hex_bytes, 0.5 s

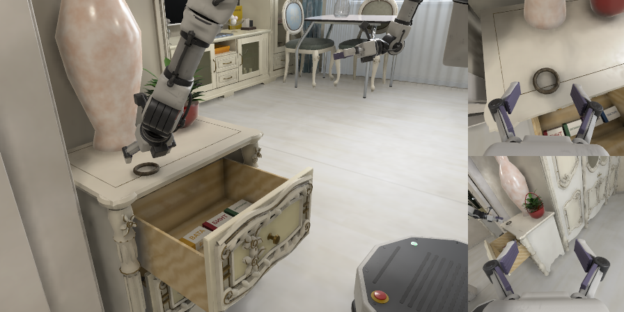R 390 244 1452, -98 14 -14, -10 28 95, 96. L -230 371 855, -37 68 63, 86 -1 51, 88. Camera 687, -1 41 91, 100 3 0

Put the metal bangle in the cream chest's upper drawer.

8017FD7FB8008008000017EC80C89280080080015F
